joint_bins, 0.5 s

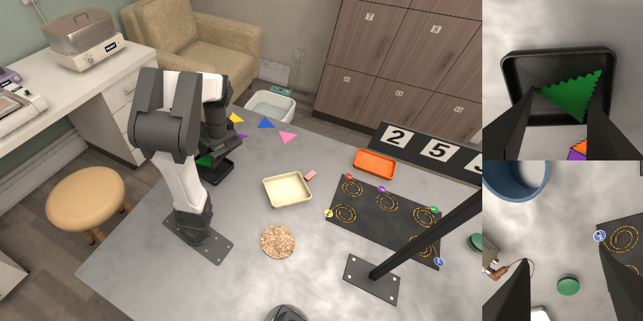R joints 0 4 99 77 89 -2, 307 -299 127, -1 1 -100, -4 100 1, 75. L joints -24 -3 124 59 90 -40, 243 411 48, 0 0 -100, 28 96 0, 59. Camera -98 44 640, 52 37 -77, 58 -82 0

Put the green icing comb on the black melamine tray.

128 128 128 128 128 128 255 115 134 144 106 128 115 194
